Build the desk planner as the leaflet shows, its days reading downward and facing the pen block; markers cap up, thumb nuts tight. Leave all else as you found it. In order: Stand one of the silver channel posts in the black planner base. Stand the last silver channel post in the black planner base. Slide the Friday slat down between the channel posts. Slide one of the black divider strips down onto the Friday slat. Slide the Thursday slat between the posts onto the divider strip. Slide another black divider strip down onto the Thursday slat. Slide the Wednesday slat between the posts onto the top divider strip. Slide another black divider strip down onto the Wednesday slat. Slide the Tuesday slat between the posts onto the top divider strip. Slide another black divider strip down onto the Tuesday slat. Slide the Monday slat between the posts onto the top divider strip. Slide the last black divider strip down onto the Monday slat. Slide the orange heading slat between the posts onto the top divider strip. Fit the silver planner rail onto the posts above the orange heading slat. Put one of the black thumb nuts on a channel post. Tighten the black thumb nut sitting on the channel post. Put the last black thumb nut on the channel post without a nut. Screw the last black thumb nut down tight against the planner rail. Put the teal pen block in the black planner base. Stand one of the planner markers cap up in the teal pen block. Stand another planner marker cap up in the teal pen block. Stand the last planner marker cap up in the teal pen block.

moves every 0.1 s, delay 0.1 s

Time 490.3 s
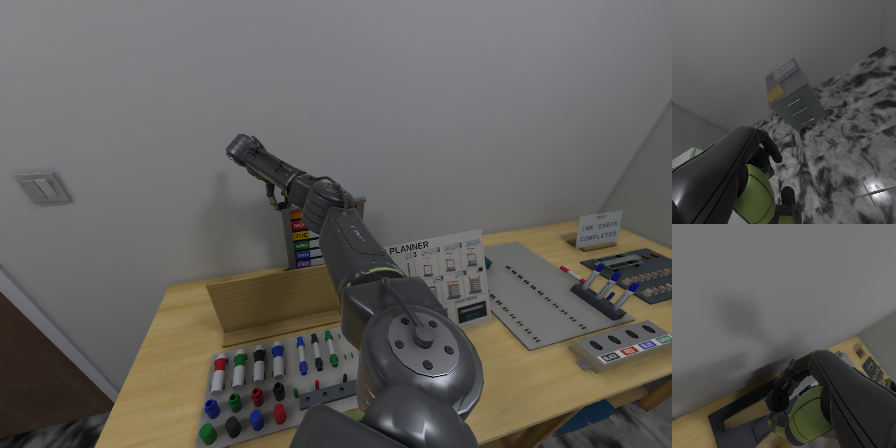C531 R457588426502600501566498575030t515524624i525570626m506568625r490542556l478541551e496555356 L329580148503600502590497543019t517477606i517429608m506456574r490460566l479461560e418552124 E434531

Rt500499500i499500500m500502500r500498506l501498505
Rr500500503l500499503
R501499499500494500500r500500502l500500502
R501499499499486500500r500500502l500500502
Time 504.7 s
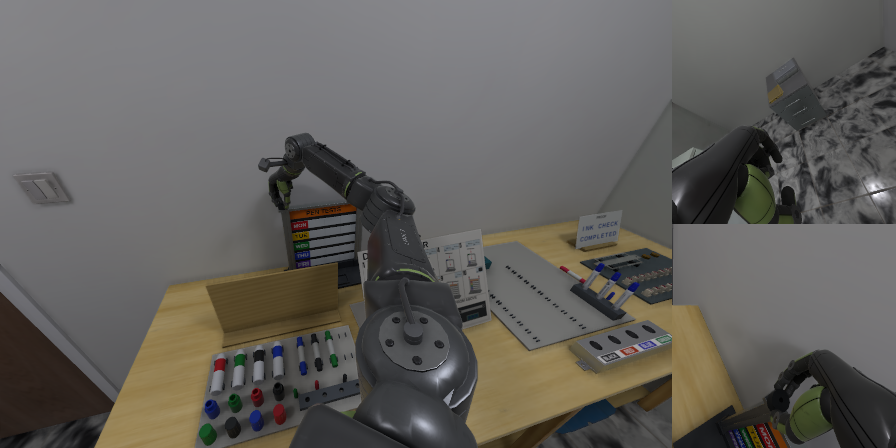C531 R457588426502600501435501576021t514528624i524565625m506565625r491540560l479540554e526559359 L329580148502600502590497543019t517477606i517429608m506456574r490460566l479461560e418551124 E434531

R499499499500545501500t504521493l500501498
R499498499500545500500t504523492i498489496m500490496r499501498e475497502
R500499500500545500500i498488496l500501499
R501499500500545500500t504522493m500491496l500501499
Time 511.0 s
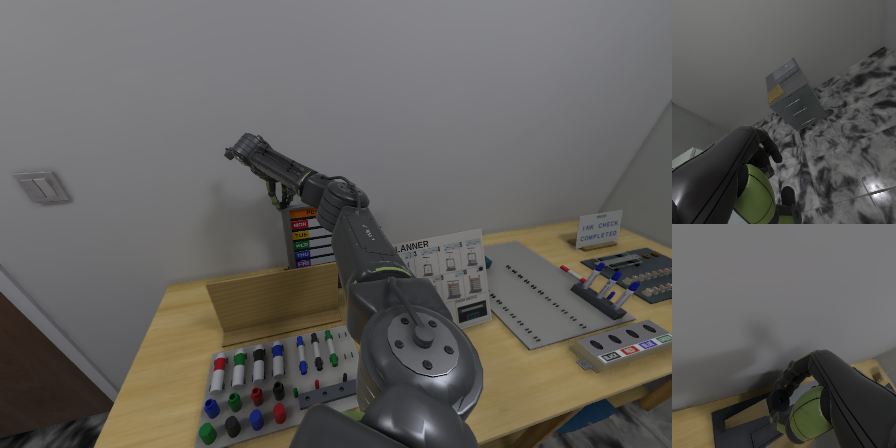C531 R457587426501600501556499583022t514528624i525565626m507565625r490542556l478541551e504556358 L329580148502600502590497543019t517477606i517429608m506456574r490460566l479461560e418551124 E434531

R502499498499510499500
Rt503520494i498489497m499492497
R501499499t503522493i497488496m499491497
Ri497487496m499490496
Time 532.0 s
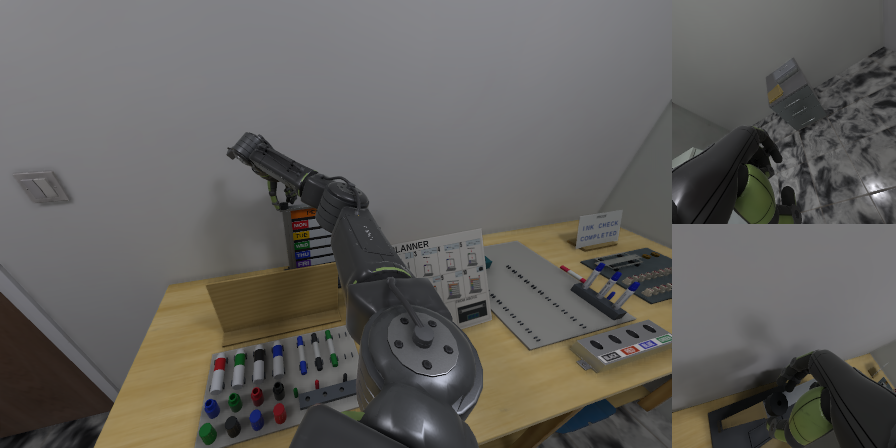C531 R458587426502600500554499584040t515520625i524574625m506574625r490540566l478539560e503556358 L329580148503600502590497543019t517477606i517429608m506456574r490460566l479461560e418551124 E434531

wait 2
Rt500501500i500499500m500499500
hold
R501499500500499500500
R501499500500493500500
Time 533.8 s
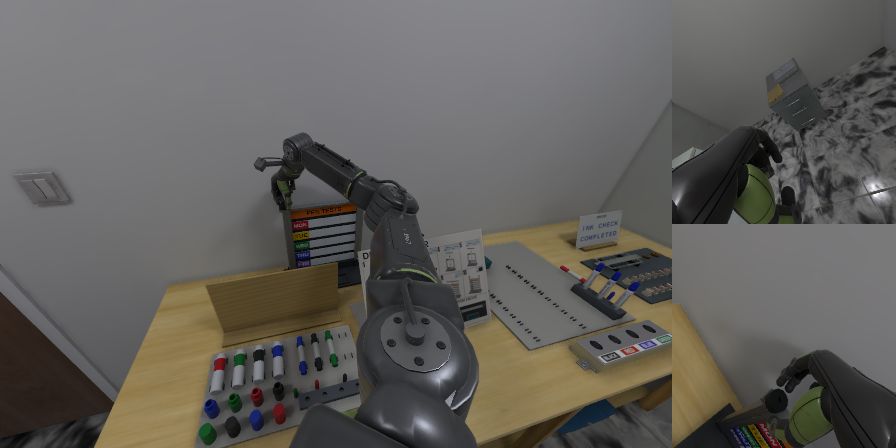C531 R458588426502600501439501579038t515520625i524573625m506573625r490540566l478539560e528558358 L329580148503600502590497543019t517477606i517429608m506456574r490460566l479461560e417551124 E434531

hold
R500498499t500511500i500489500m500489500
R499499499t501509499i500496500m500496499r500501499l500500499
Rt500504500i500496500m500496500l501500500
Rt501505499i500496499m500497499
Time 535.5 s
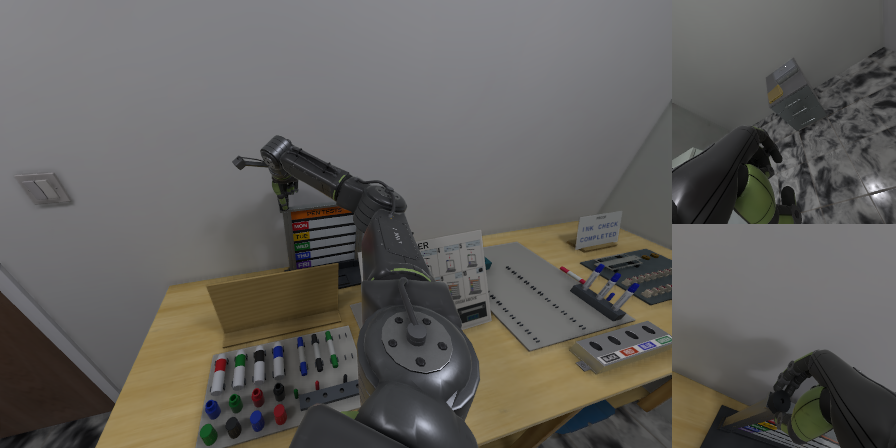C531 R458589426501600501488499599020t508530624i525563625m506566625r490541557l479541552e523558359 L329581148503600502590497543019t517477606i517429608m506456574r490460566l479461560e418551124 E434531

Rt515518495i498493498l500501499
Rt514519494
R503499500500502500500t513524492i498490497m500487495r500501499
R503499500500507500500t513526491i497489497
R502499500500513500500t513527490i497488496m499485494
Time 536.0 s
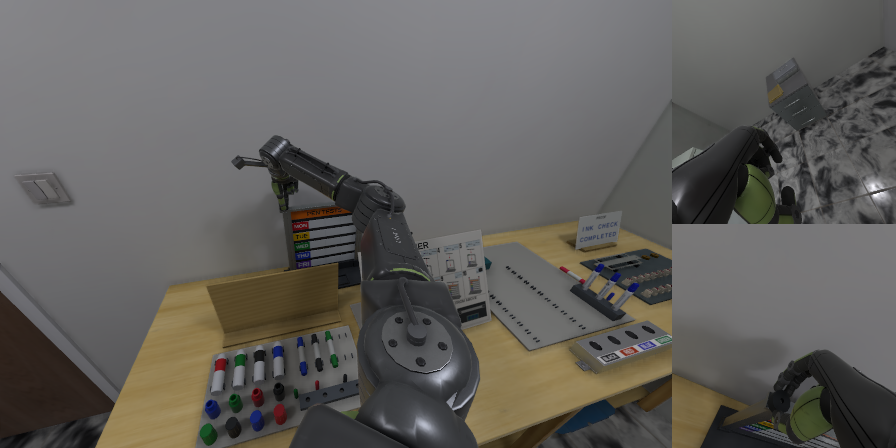C531 R458588426501600501490499600021t512529624i525564625m506566625r490542556l478542551e522558359 L329581148503600502590497543019t517477606i517429608m506456574r490460566l479461560e418551124 E434531

R502499500500517500500m499485494
R503499500500517500500
R503499500500511499500t515526490
hold
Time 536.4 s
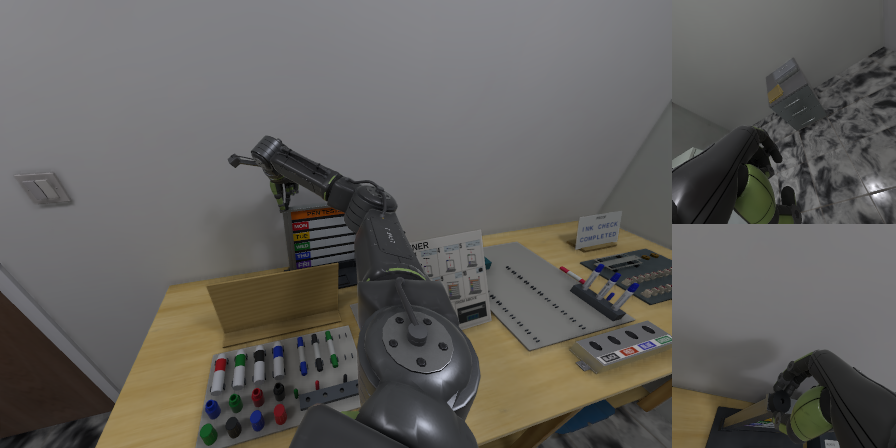C531 R458588426501600501511499599021t510529624i525563625m506566625r490543556l478542551e517558359 L329581148503600502590497543019t517477606i517429608m506456574r490460566l479461560e418551124 E434531

Rt517525491i497490497m499486494
Rt507524491m499485494
Rt502518494i498495498m500489496
Rt492498501i501503500m501501500
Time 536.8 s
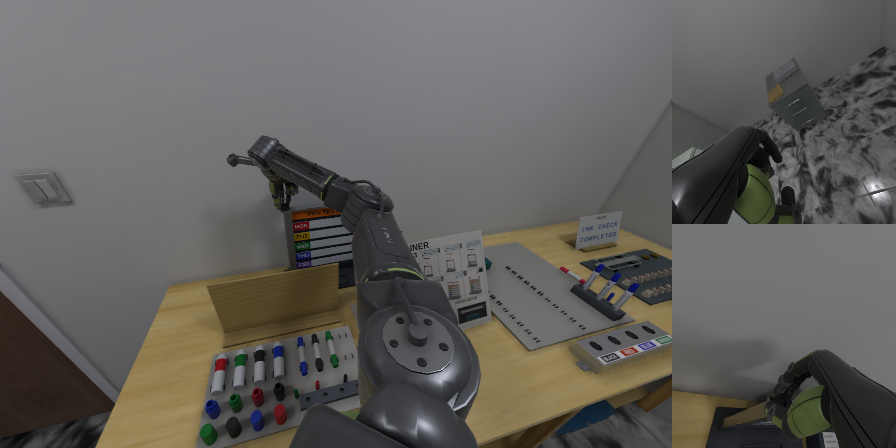C531 R458588426502600501514499599006t528538621i523556623m505562624r490543556l478542551e516558359 L330581148503600502590497543019t517477606i517429608m506456574r490460566l479461560e418551124 E434531

Rt490483506i502507502m501508503
Rt490481505i502508502m500510502
Rt491480504i501508501m500510501
R503500497499499500500t488474504i500510501m500507500r500500503l500498504
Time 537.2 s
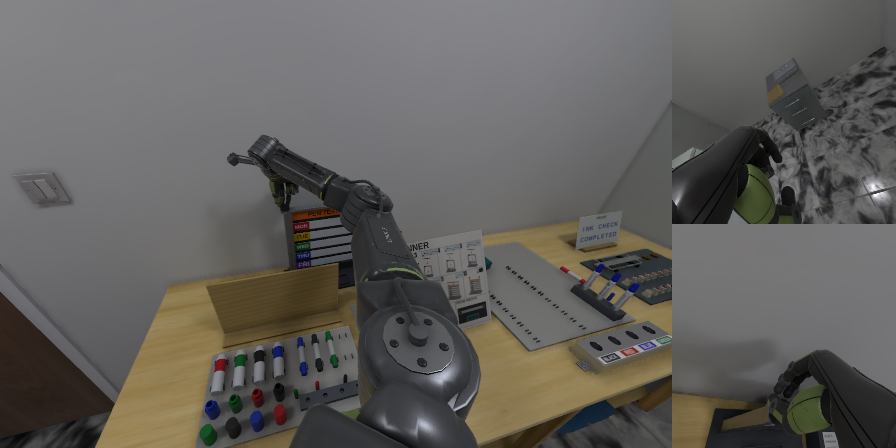C531 R458588426502600501515498599008t527542621i524562625m506566625r490543556l478542551e516558359 L330581148503600502590497543019t517477606i517429608m506456574r490460566l479461560e418551123 E434531

Rt485471503r500499504l500499503
Rt483469503i500506500r500498507l501498506
Rt481469502r500499504l500500503
Rt481471501i500501500r500501503l500500503
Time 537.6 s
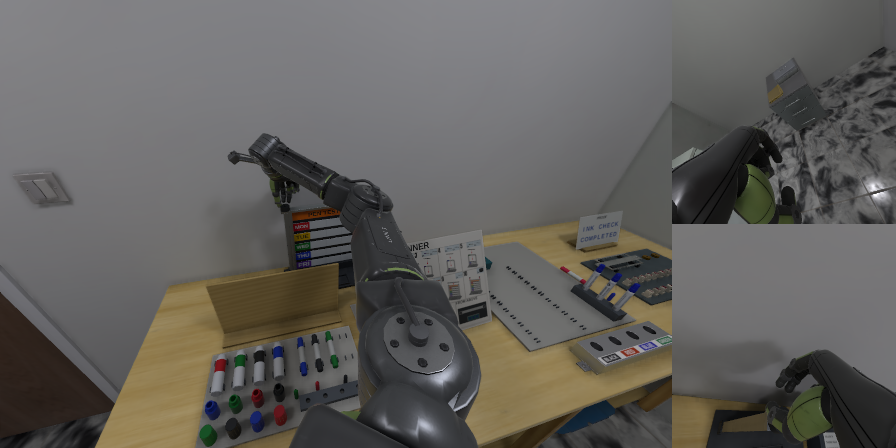C531 R458587426501600501516499599026t523532621i524572625m506573625r490541560l478540555e516558358 L330581147503600502590497543019t517477606i517429608m506456574r490460566l479461560e418551123 E434531

R503504495499498499500t481472500r500500502l500500502
R503506496500492498500t482474499r500500502
R504507496500485498500t483476499
R505505497500474499500t484483498r500499501l501500501
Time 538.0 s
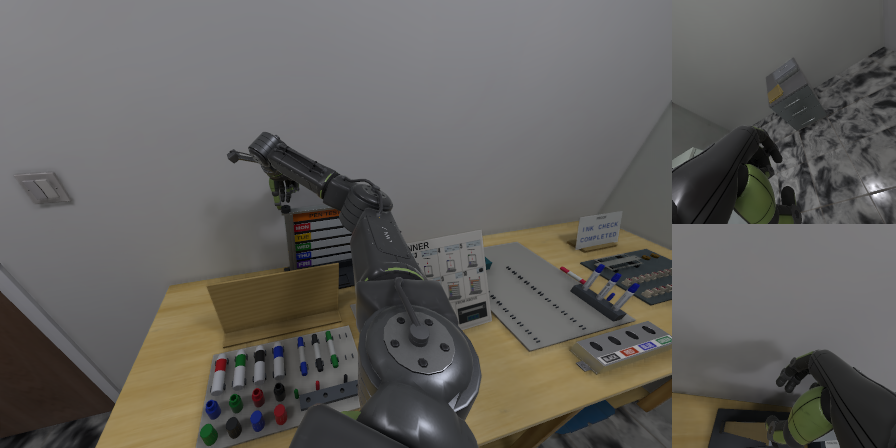C531 R457587426501600501512499599042t515516624i524573625m506573625r490541564l478540558e516558359 L330581148503600502590497543019t517477606i517429608m506456574r490460566l479461560e419551123 E434531

R507505497499465499500t484485498r500499501
R504499498500460500500t501506501r500499501
R501498499500461500500t512517502l500499501
R499499500500471501500t513518502
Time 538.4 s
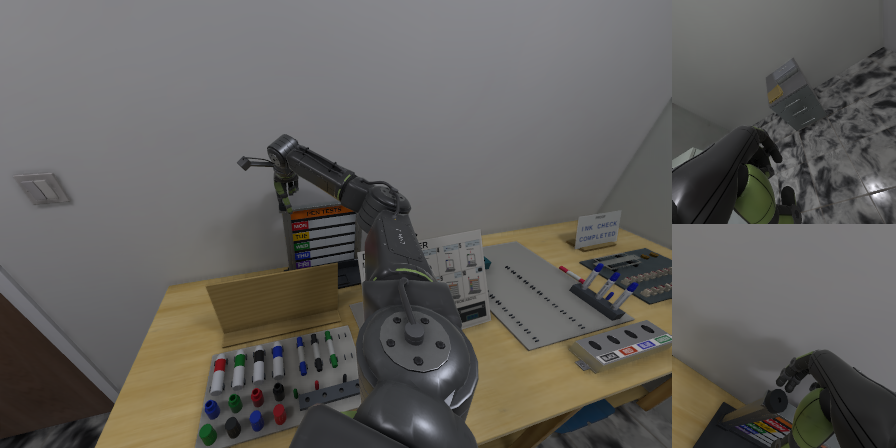C531 R458588426502600500466501594056t502502623i524573625m506573625r490540565l479540559e525559359 L330580148502600502590497543019t517477606i517429608m506456574r490460566l479461560e418551124 E434531

R498499500501482501500
R500499499501491500500
hold
R502498499
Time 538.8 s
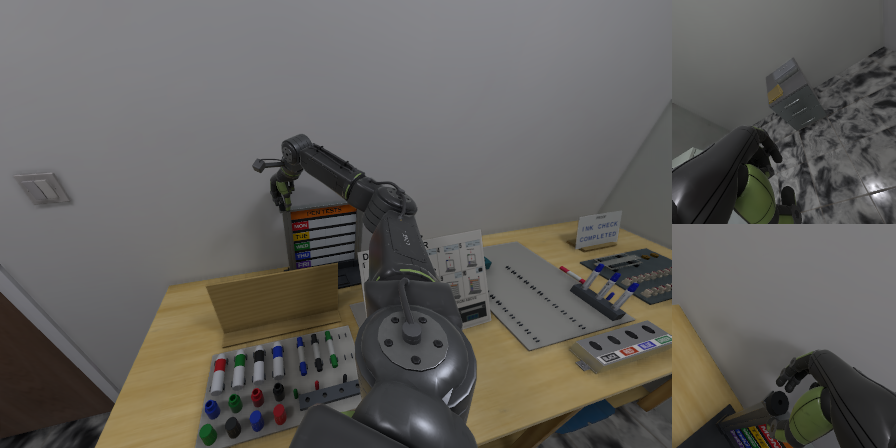C531 R458589426502600501439501579039t514519625i524573625m506573625r490540566l478539560e528559358 L329581148503600502590497543019t517477606i517429608m506456574r490460566l479461560e418551124 E434531

hold
Rt501506500i500494500m500494500
Rt501504499i500498500m500498500
Rt502516497i499493499m500493498r500500498l500501498
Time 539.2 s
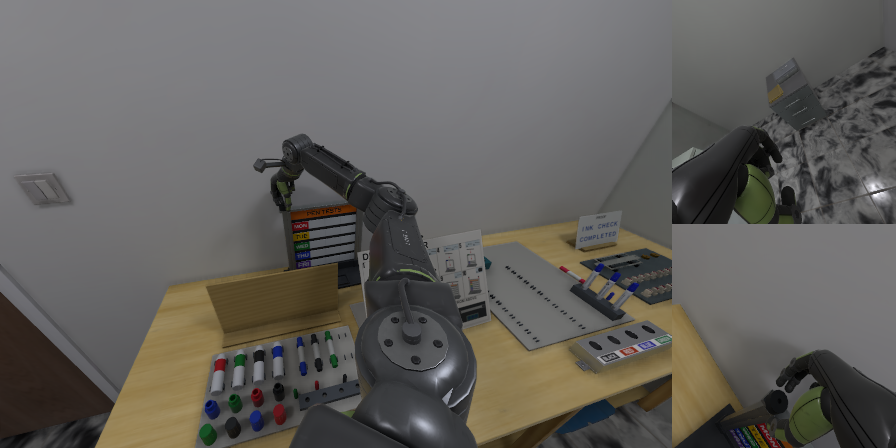C531 R458588426502600501439501579036t514521625i524572625m506572625r490540566l478539560e527559359 L329581148502600502590497543019t517477606i517429608m506456574r490460566l479461560e417551124 E434531

Rt500505500i500495500m500495500r500500501l501500500
Rt500497500r500500501
Rt501505498i499497499m500498499r500500501
Rt502522493i498492497m500494497r500500498l500500498
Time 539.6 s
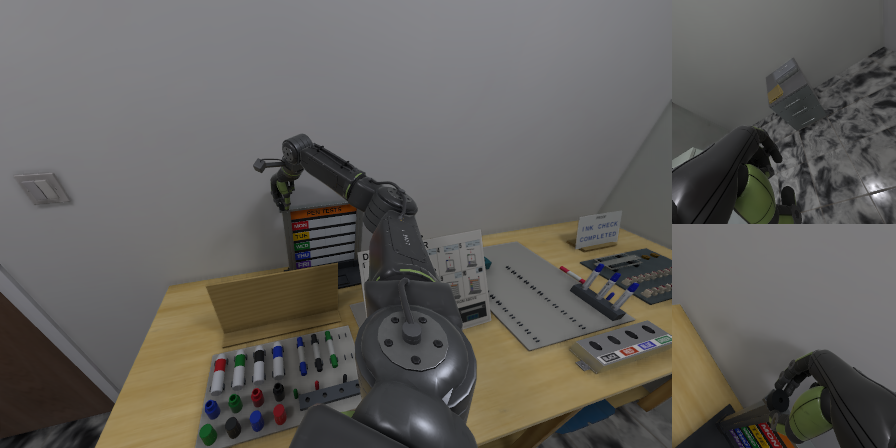C531 R458588426502600501439501579026t515526625i524567626m506566625r490540566l479539560e527559358 L329581148503600502590497543019t517477606i517429608m506456574r490460566l479461560e418551124 E434531

Rt504534487i498488496m499488494r500500497
Rt504533487i498485495m499486494r500500497l501500497
Rt504532486i498483494m499484493r500500497l501501497
Ri498482494m500483493r500500497
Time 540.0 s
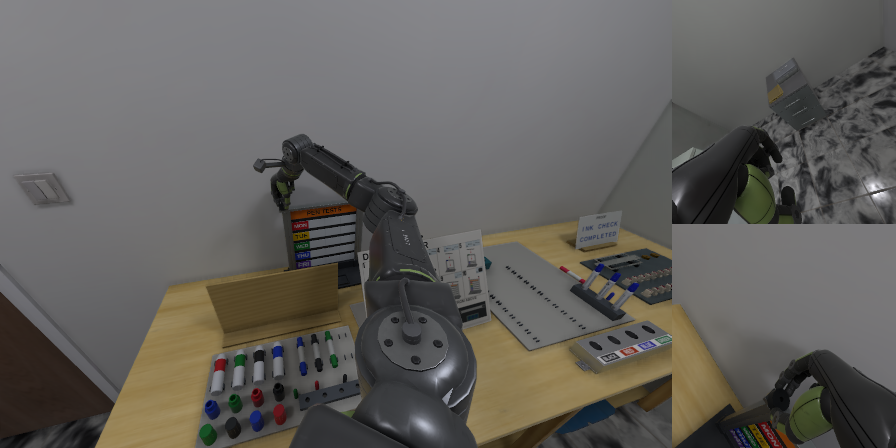C531 R458588426502600501439501579021t515530623i524567625m506566624r490540563l479539557e528559358 L329581148503600502590497543019t517477606i517429608m506456574r490460566l479461560e418551124 E434531

Rr500500497l500500498
R501498499500501500500r500500497l500500498
R501498499500506500500
R500499499500511500500r500501497l500501498
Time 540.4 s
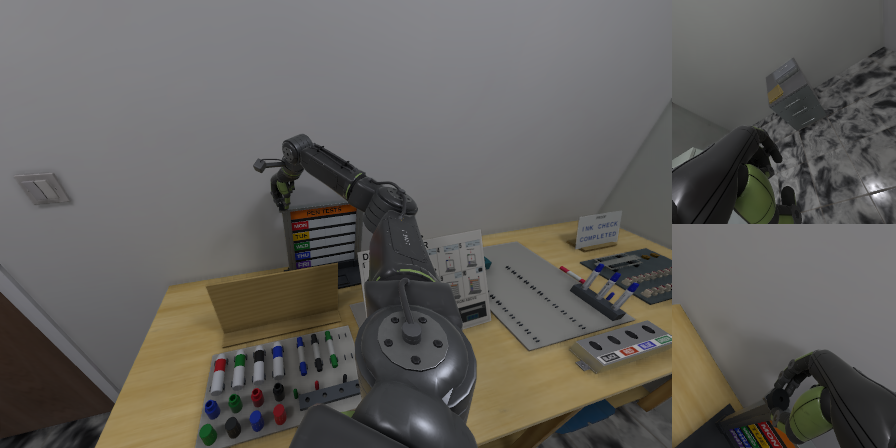C531 R458588426502600501439501580021t515530623i525566625m506566625r490540560l479539554e528559358 L329581148503600502590497543019t517477606i517429608m506456574r490460566l479461560e418551124 E434531

R500499499500517501500
R501499499500522500500t507532486l500501498
R501499499500524500500e491497501 Le500500501
R501499500500523500500t511533486i496485495r499501499l500501499
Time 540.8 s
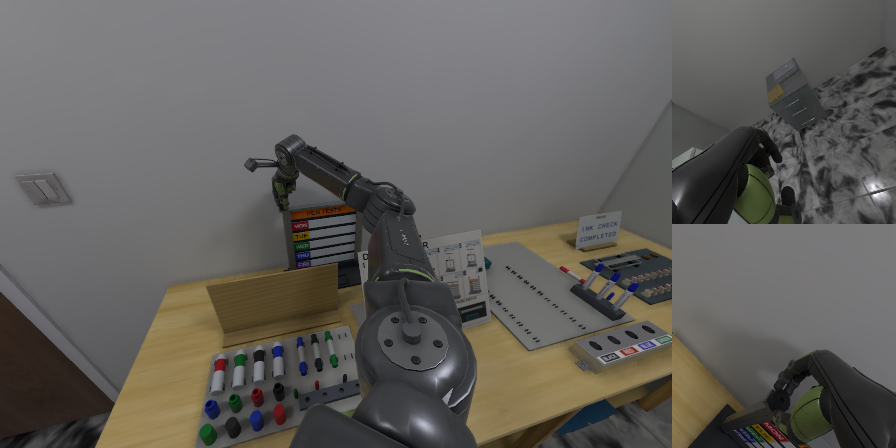C531 R458588426502600500460500592021t510530623i525565625m507567625r491541557l479541552e526559359 L329581148503600502590497543019t517477606i517429608m506456574r490460566l479461560e418551124 E434531

R501498500500519500500
R502499500500515500500t515532487r499502499
R502499500500509500500
Rt516531487i497487496
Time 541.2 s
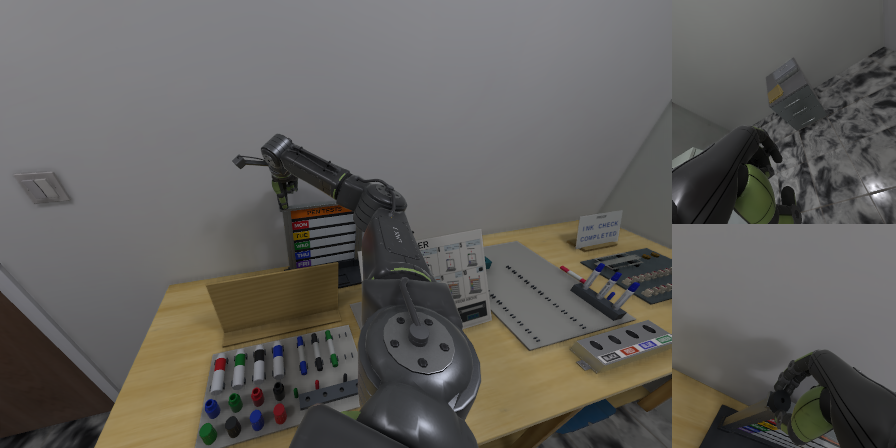C531 R457588426501600500487500599020t508530623i524564625m507567625r490542556l478541551e522557359 L329580148503600502590497543019t517477606i517429608m506456574r490460566l479461560e418551124 E434531

hold
hold
R503499500500508500500t515530488i497488496m498484493
R503499500500515500500t515530488
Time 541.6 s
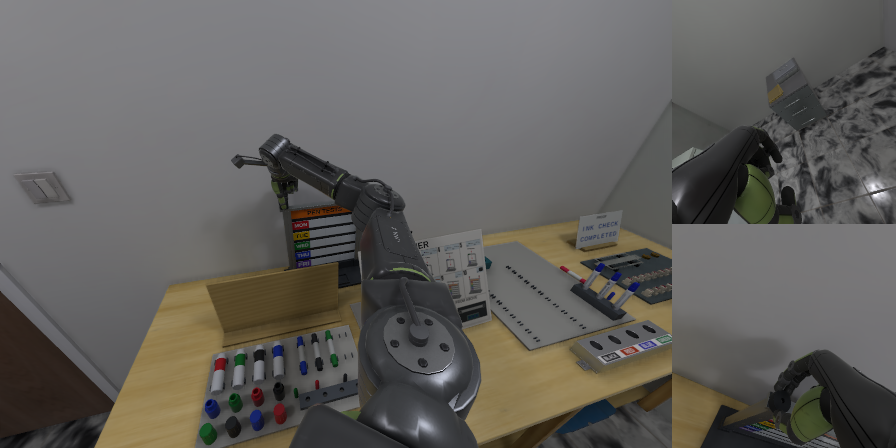C531 R457588426501600500491500600020t510530623i524564625m507567625r490542556l478542551e522557359 L329580148503600502590497543019t517477606i517429608m506456574r490460566l479461560e418551124 E434531

R503499500500517500500t515529488
R504499500500516500500t516529488
R504499501500511499500
Rt507529487m501483493
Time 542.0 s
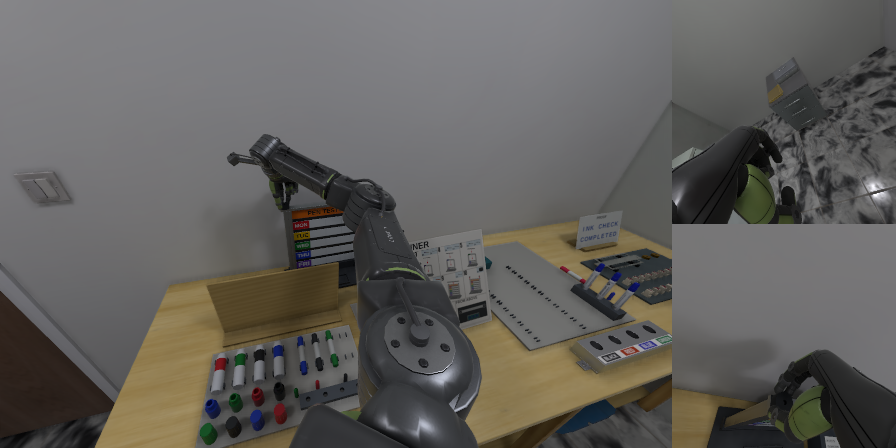C531 R457588426501600501512499599010t524536622i522558623m505565624r490542556l478542551e517557359 L330580148503600502590497543019t517477606i517429608m506456574r490460566l479461560e418551124 E434531

R503499500500501500500t492514494i500496498m501492497
Rt491507498i500492498m500493498
Rt491503500i500493498m500496499
Rt491498502i500495499m500498500r500501499
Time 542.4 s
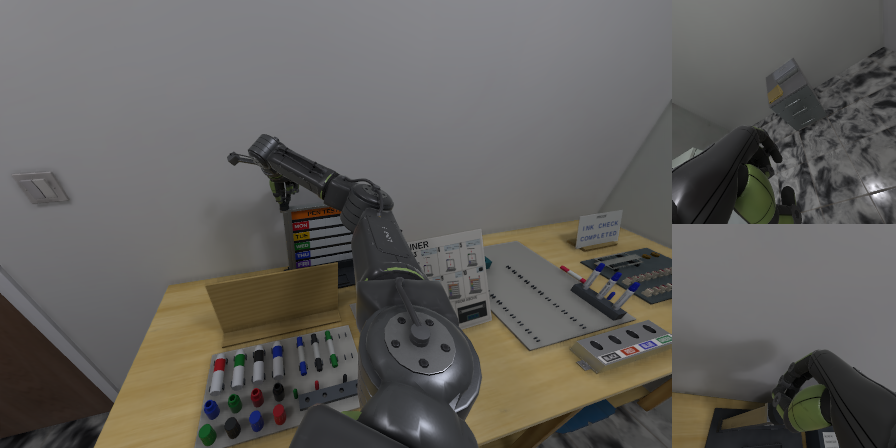C531 R458588426502600501515499599000t526551617i522558624m506556622r490542556l478542551e516557359 L330580148502600502590497543019t517477606i517429608m506456574r490460566l479461560e418551123 E434531

R502497498t491494504i500497500m500500501
R502494500t491491504i501498500m500501501
R502490499t491490505i501498500m500501502
R502488498t490481506i501504501m501506503r500497511l501498509
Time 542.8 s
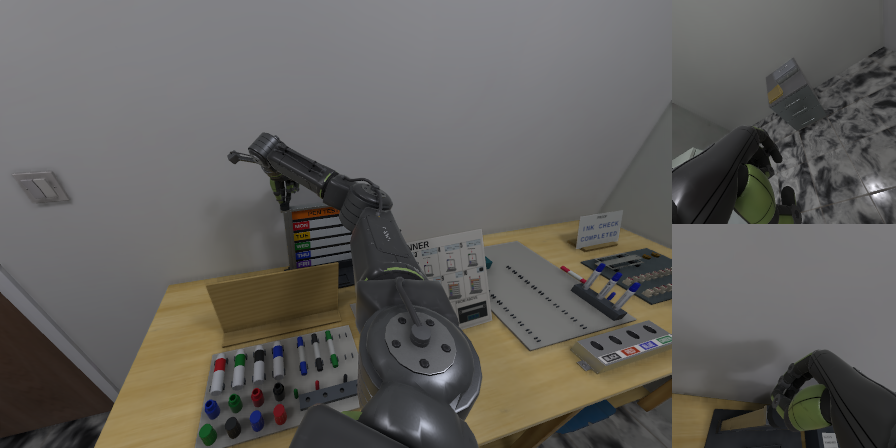C531 R458587427502600501515499599000t524548619i523558625m506556623r490543556l478542551e516557358 L330580148503600502590497543019t517477606i517429608m506456574r490460566l479461560e418551123 E434531

R502491497t489479506
Rt494485503m500504501
Rt499497500r500500502
Rt501502499
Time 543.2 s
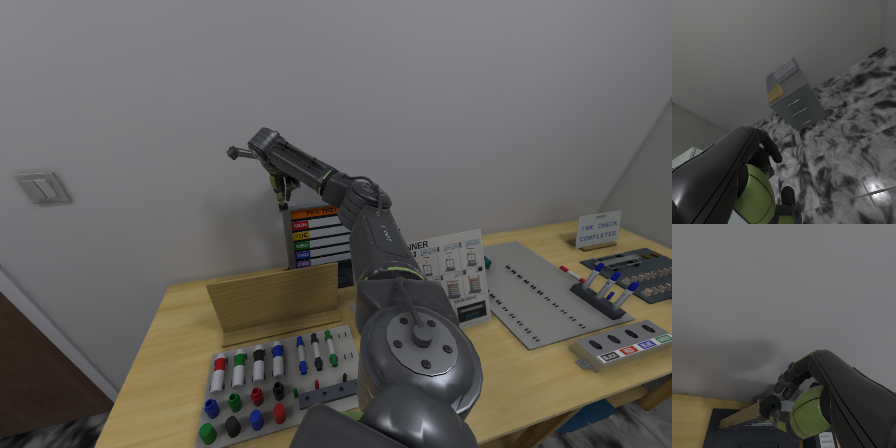C531 R458584427502600501515499599019t513528625i524562625m506562626r490540566l479539560e514556359 L329580148502600502590497543019t517477606i517429608m506456574r490460566l479461560e418551124 E434531

hold
Rt501502500
Rt501489500i500512500m500512500
hold
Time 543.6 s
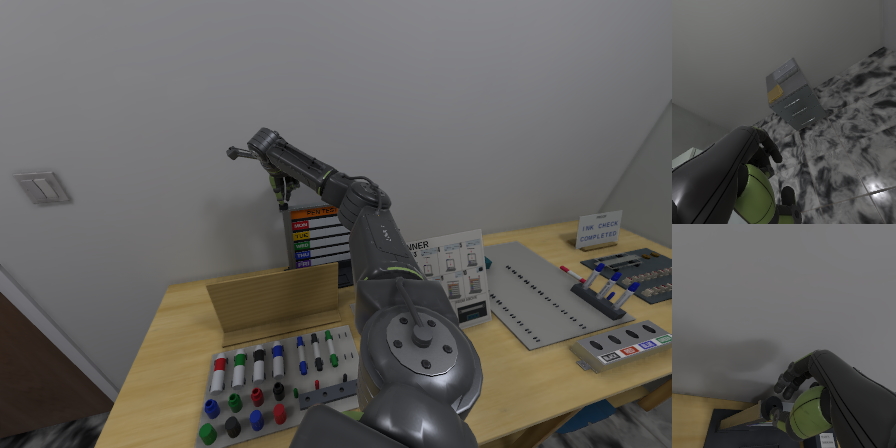C531 R458584427502600501514499599017t515531624i524563626m506563626r490540566l479539560e514556359 L329580148503600502590497543019t517477606i517429608m506456574r490460566l479461560e418551124 E434531

hold
hold
hold
hold
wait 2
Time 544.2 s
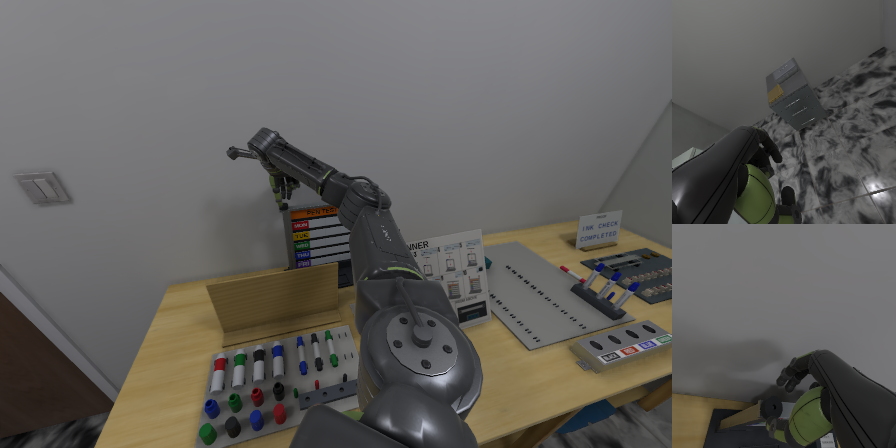C531 R458584427502600501514499599040t515519624i524574626m506574626r490540566l479539560e514556359 L329580148503600502590497543019t517477606i517429608m506456574r490460566l479461560e418551124 E434531

R500502498
R500506496
R500508497
R501507499
R501504499
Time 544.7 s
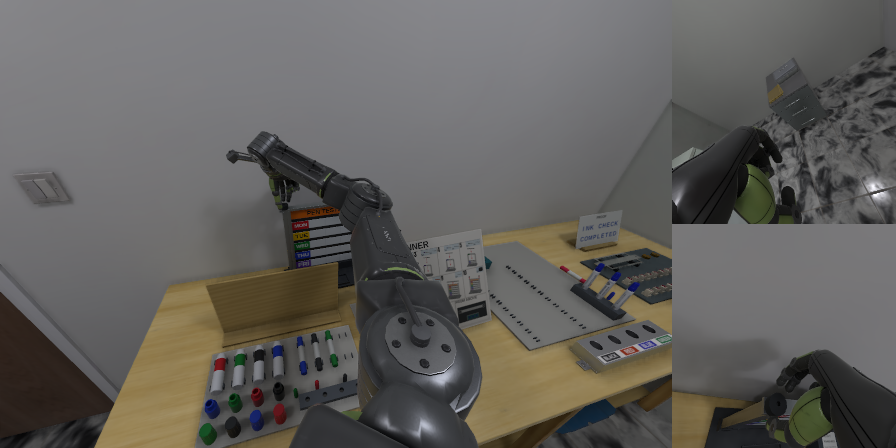C531 R458587426502600501514499599040t515519624i524574626m506574626r490540566l479539560e515557359 L329580148503600502590497543019t517477606i517429608m506456574r490460566l479461560e418551124 E434531

hold
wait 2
Rt500501500i500499500m500499500
hold
R501499499499497500500
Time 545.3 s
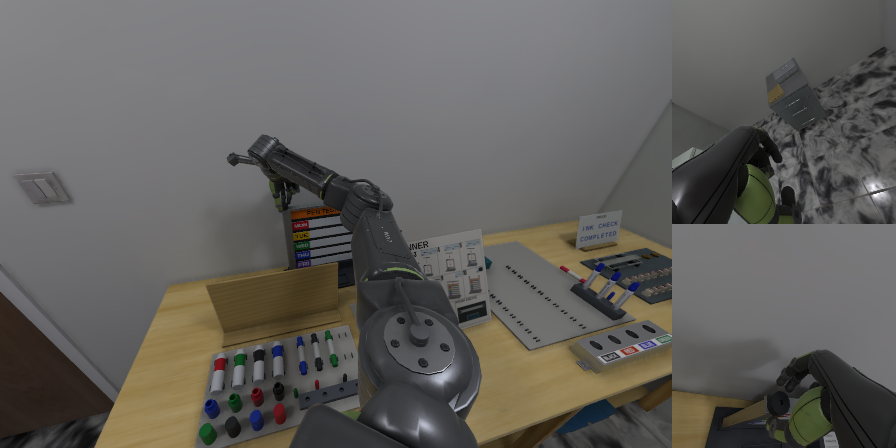C531 R458588426502600501515499599039t515520624i524574626m506574626r490540566l479539560e516558359 L329580148503600502590497543019t517477606i517429608m506456574r490460566l479461560e418551124 E434531

R501499499499491500500
R501499500500481500500
R501499500500470500500
R502499499500464501500
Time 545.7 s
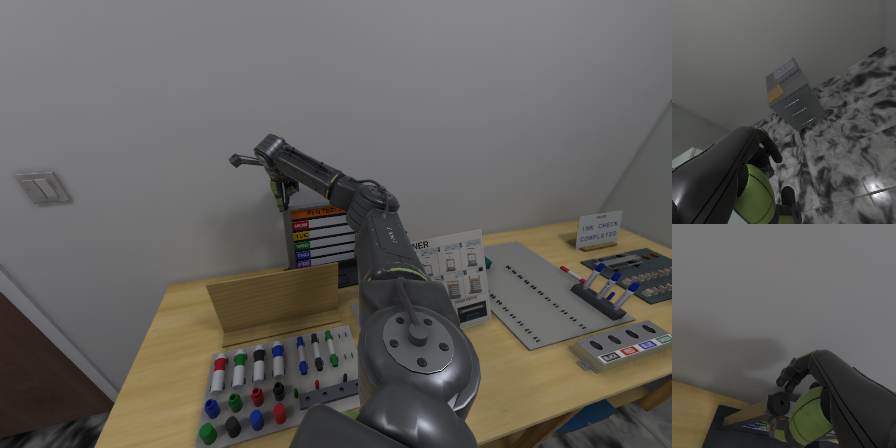C531 R458588426502600500493500600038t515520624i524573626m506573625r490540566l479539560e519558359 L329580148503600502590497543019t517477606i517429608m506456574r490460566l479461560e418551124 E434531

R502498499500462501500
R501498499500467500500
R501499499500477500500
R500499499500487500500
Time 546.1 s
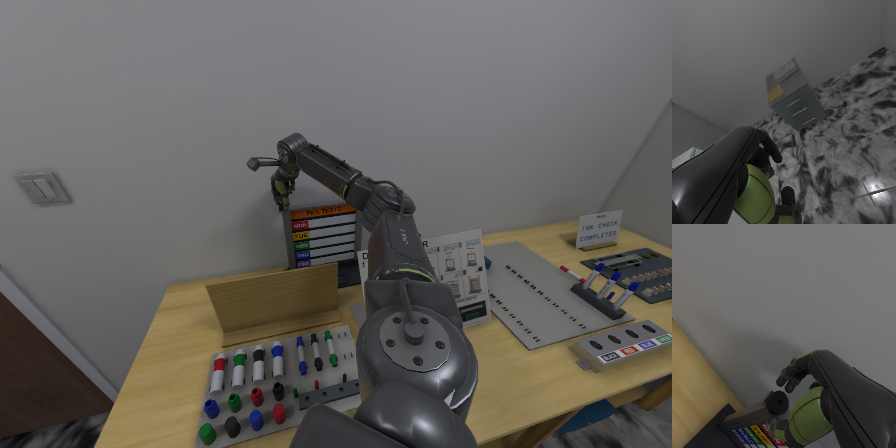C531 R457588426502600500445501584038t515520624i524573626m506573625r490540566l479539560e526558359 L329580148502600502590497543019t517477606i517429608m506456574r490460566l479461560e417551124 E434531

R501499499500495500500
hold
hold
hold
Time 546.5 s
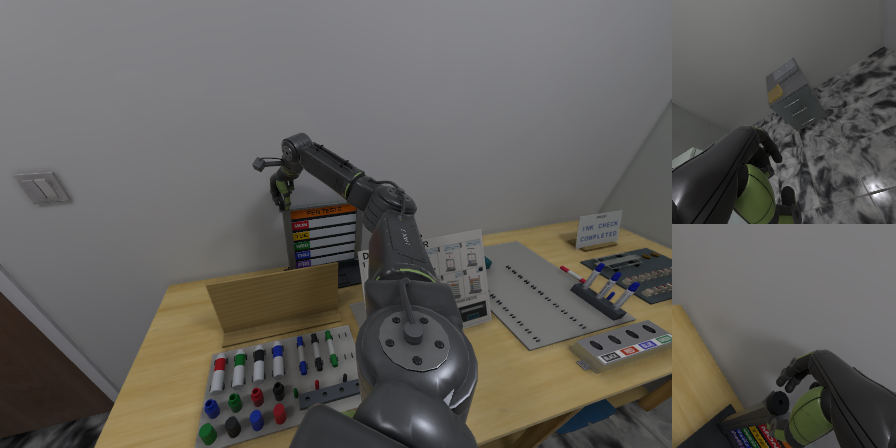C531 R458588426502600500439501579038t515520624i524573626m506573625r490540566l479539560e527558358 L329580148503600502590497543019t517477606i517429608m506456574r490460566l479461560e418551124 E434531

R501499500500495500500t500496500i500504500m500504500e500497501
R501499500500491500500 Le499503501
R501498500500491501500
R501499498500492501500
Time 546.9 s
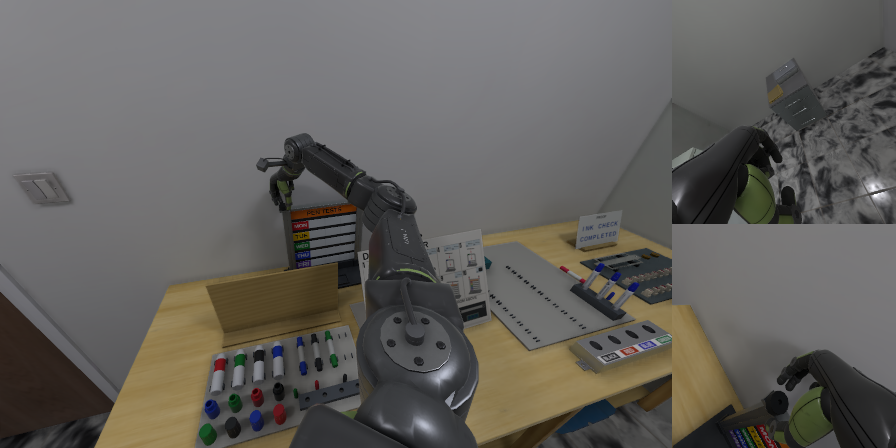C531 R458588426502600500433501574045t515517624i524577626m506577626r490540566l479539560e527558359 L329580148503600502590497543019t517477606i517429608m506456574r490460566l479461560e418551124 E434531

R501498499
R501499499500499500500
hold
hold
R501491499
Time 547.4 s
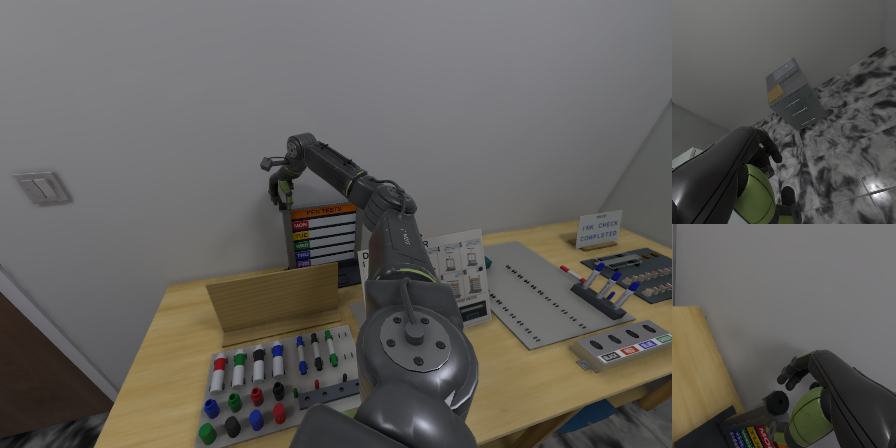C531 R457588426501600500429501570046t515517624i524577626m506577626r490540566l479539560e527558359 L329580148502600502590497543019t517477606i517429608m506456574r490460566l479461560e417551124 E434531

R502482497
R504476488
R505475477500501500500
R502481466500507500500
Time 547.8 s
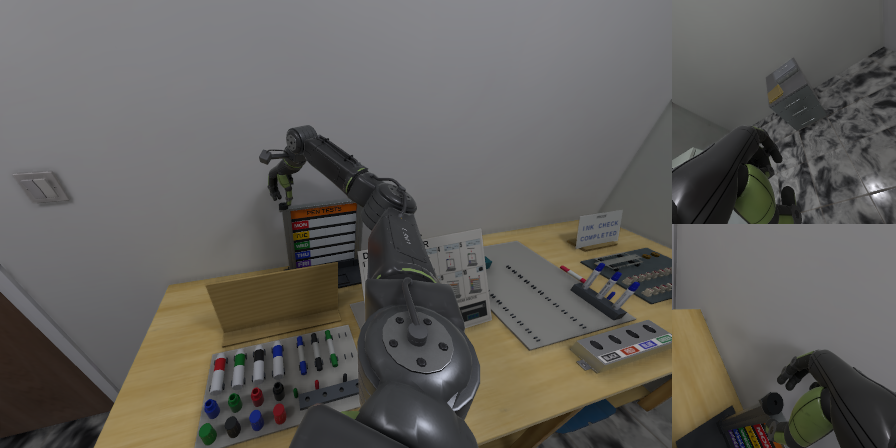C531 R458582424501600500429501570046t515517624i524577626m506577626r490540566l479539560e528557358 L329580148503600502590497543019t517477606i517429608m506456574r490460566l479461560e418551124 E434531

R497491459500513500500
R493500459499517500500
R491505465499517500500
R492505475499513500500e500499499
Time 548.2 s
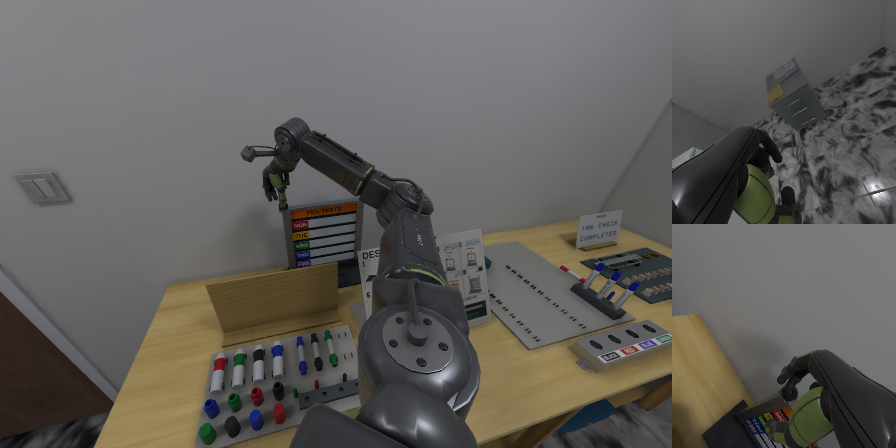C531 R457577408501600501441500581046t515517624i524577626m506577626r490540566l479539560e534557357 L329580148502600502590497543019t517477606i517429608m506456574r490460566l479461560e417551124 E434531

R495504483499509500500e499498499
R499501491
R501499497500501500500
hold
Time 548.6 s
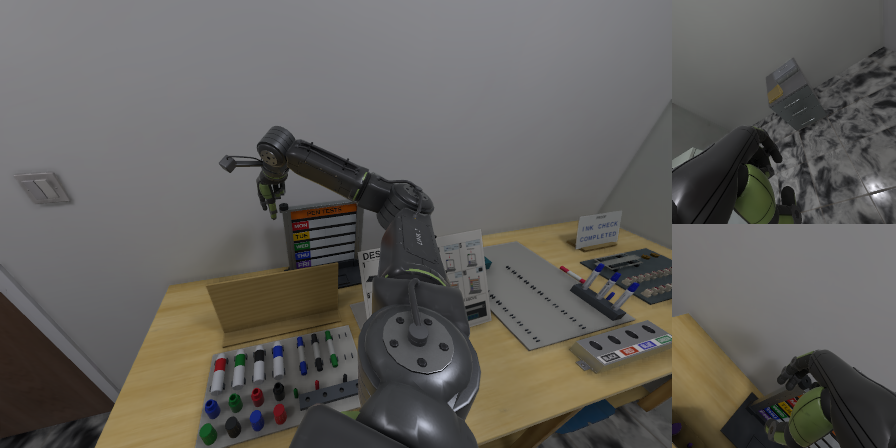C531 R454580400501600500454500589046t515517624i524577626m506577626r490540566l479539560e535557357 L329581148503600502590497543019t517477606i517429608m506456574r490460566l479461560e418551124 E434531

R501499500
hold
hold
hold
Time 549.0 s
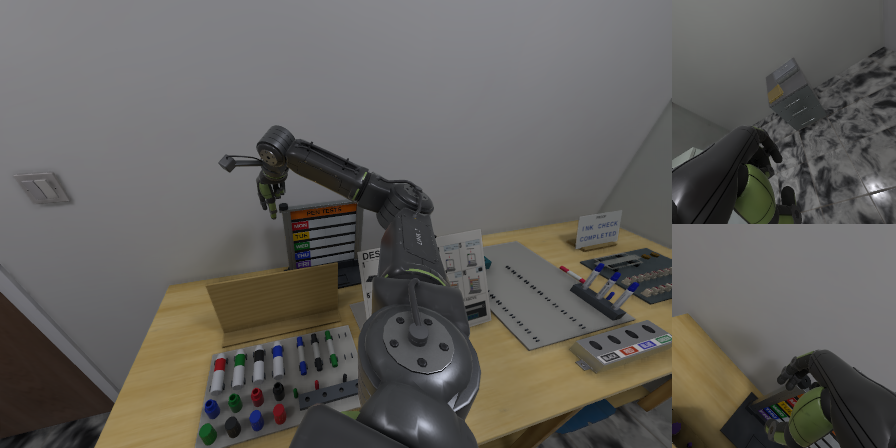C531 R454580400501600500454500589046t515517624i524577626m506577626r490540566l479539560e534557357 L329580148503600502590497543019t517477606i517429608m506456574r490460566l479461560e417551124 E434531

R500500499
hold
hold
hold
B498498499
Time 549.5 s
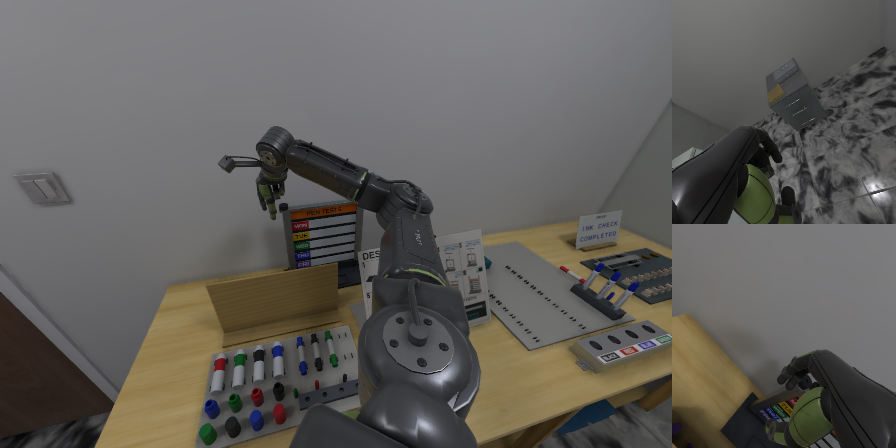C531 R454580400501600500454500589046t515517624i524577626m506577626r490540566l479539560e534557357 L329580148503600502590497543019t517477606i517429608m506456574r490460566l479461560e417551124 E434531

B491493498
B482485496
B472478494
B464471492
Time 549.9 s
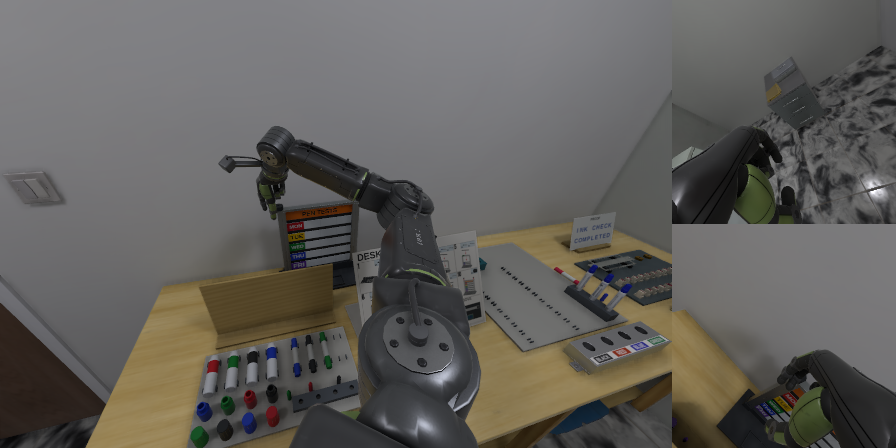C531 R455580400502600500454500589046t515517624i524577626m506577626r490540566l479539560e535557358 L330582148503600502590496543019t517477606i517429608m506456574r490460566l479461560e419551124 E434531

B457466490
B453463489
B451461488
B450460488
